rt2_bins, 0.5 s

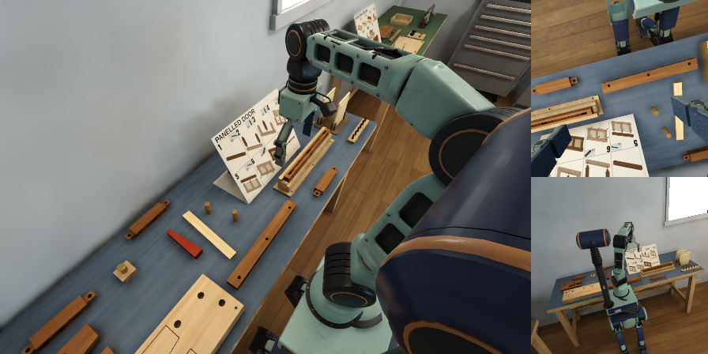R 289 -204 364, 0 0 -100, 0 100 0, 138. Base. Camera 67 281 835, 36 -56 -74, -83 -55 1

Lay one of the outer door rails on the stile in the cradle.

0 153 176 114 125 137 92 47 128 128 128
